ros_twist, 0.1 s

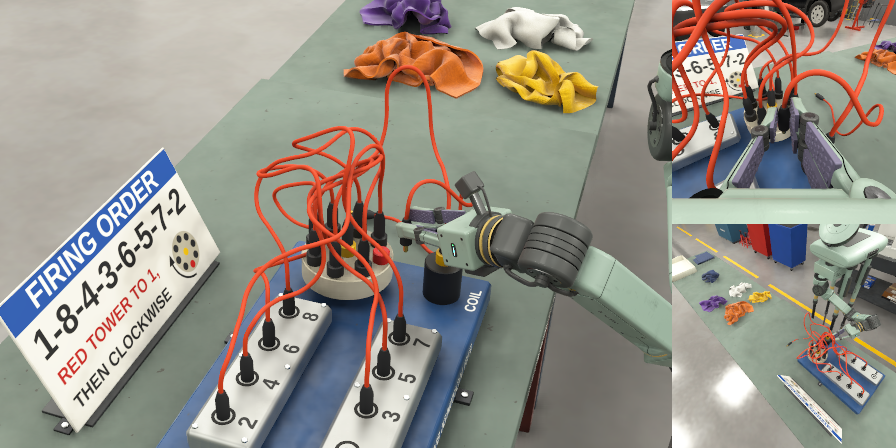R 520 417 190, 85 -38 -37, -41 -91 1, 15. Base. Camera 154 1399 911, 36 -74 -57, -90 -44 0

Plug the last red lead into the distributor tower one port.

twist: {linear: {x: 0.106, y: -0.043, z: -0.032}, angular: {x: 0.00, y: 0.00, z: 0.00}}
gripper: {position: 0.000}
cmd_vel: {linear: {x: 0.000, y: 0.000}, angular: {z: 0.00}}
